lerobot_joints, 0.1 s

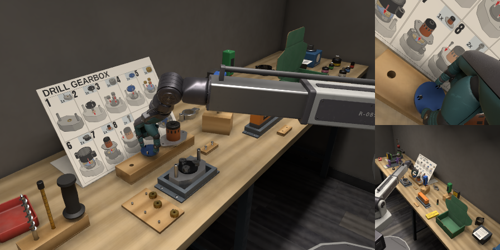R joints -15 95 225 -20 -71 40, 816 168 64, -10 4 -99, 92 -37 -10, 23, tips 15 17 122, 15 77 123, 7 33 70, -8 29 64, -17 31 56. Torso joints 573. Base. Camera 444 892 575, 28 -83 -48, -95 -31 -1
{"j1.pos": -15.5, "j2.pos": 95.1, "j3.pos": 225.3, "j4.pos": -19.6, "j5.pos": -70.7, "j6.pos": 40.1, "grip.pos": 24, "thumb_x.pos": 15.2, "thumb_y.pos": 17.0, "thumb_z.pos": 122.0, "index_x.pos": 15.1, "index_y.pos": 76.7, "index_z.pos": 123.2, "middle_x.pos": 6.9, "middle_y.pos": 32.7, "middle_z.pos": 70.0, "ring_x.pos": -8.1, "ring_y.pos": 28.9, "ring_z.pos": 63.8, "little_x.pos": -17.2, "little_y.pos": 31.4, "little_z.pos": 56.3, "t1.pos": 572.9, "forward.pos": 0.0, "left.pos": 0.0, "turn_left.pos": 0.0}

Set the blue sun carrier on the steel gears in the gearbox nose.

{"j1.pos": -16.0, "j2.pos": 96.8, "j3.pos": 215.5, "j4.pos": -19.2, "j5.pos": -72.6, "j6.pos": 40.0, "grip.pos": 8, "thumb_x.pos": 17.0, "thumb_y.pos": 35.6, "thumb_z.pos": 117.8, "index_x.pos": 16.9, "index_y.pos": 58.1, "index_z.pos": 121.0, "middle_x.pos": 6.9, "middle_y.pos": 32.8, "middle_z.pos": 69.8, "ring_x.pos": -8.5, "ring_y.pos": 29.3, "ring_z.pos": 62.4, "little_x.pos": -16.6, "little_y.pos": 31.4, "little_z.pos": 57.1, "t1.pos": 572.9, "forward.pos": 0.0, "left.pos": 0.0, "turn_left.pos": 0.0}
